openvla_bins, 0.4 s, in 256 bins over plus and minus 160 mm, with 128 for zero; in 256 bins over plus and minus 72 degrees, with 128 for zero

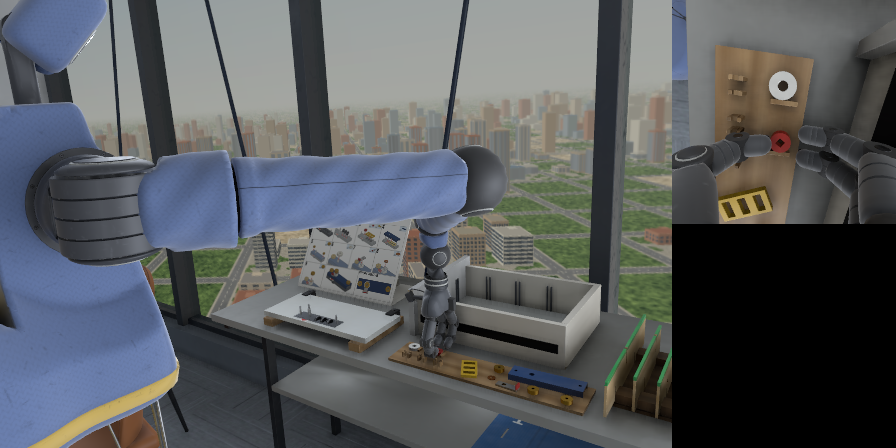R 270 333 1409, 7 97 23, 56 -23 80, 29, tips 0 -26 159, 15 26 160, -15 25 160. Base. Camera 684, -8 -97 -23

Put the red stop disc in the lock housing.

128 128 128 128 128 128 31 128 129 128 128 124 128 128 124 128 128 128 128
